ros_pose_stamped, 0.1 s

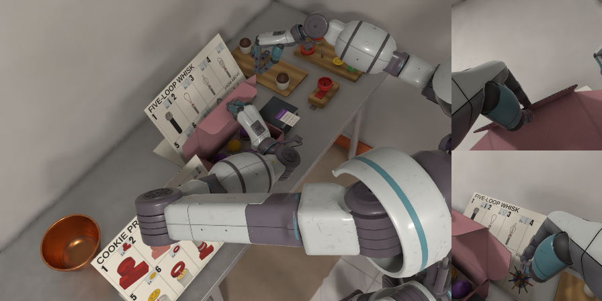R 801 58 1013, -2 49 -87, 70 63 34, 0, tips 20 46 152, 27 62 155, 9 54 85. L 647 234 1049, 90 22 -38, -35 -16 -92, 0, tips 21 -47 152, 25 -72 156, 9 -56 79. Base. Camera -251 564 2159, 56 -18 -81, -43 -90 -10
right_pose: {position: {x: 0.8008, y: 0.0582, z: 1.0131}, orientation: {x: -0.360, y: -0.897, z: -0.232, w: 0.107}}
right_gripper: {position: 0.0000}
right_thumb: {thumb_x: 0.0204, thumb_y: 0.0464, thumb_z: 0.1521}
right_index: {index_x: 0.0270, index_y: 0.0625, index_z: 0.1545}
right_middle: {middle_x: 0.0087, middle_y: 0.0541, middle_z: 0.0851}
left_pose: {position: {x: 0.6475, y: 0.2336, z: 1.0485}, orientation: {x: -0.671, y: 0.489, z: -0.359, w: 0.426}}
left_gripper: {position: 0.0000}
left_thumb: {thumb_x: 0.0213, thumb_y: -0.0470, thumb_z: 0.1523}
left_index: {index_x: 0.0246, index_y: -0.0723, index_z: 0.1560}
left_middle: {middle_x: 0.0088, middle_y: -0.0557, middle_z: 0.0790}
base: {forward: 0.0000, left: 0.0000, turn_left: 0.000}

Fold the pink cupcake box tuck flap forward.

right_pose: {position: {x: 0.8008, y: 0.0582, z: 1.0143}, orientation: {x: -0.360, y: -0.897, z: -0.233, w: 0.106}}
right_thumb: {thumb_x: 0.0205, thumb_y: 0.0497, thumb_z: 0.1508}
right_index: {index_x: 0.0268, index_y: 0.0663, index_z: 0.1544}
right_middle: {middle_x: 0.0087, middle_y: 0.0541, middle_z: 0.0850}
left_pose: {position: {x: 0.6442, y: 0.2324, z: 1.0664}, orientation: {x: -0.706, y: 0.507, z: -0.328, w: 0.371}}
left_gripper: {position: 0.0001}
left_thumb: {thumb_x: 0.0213, thumb_y: -0.0450, thumb_z: 0.1524}
left_index: {index_x: 0.0245, index_y: -0.0728, index_z: 0.1550}
left_middle: {middle_x: 0.0088, middle_y: -0.0558, middle_z: 0.0790}
base: {forward: -0.0001, left: 0.0000, turn_left: 0.000}
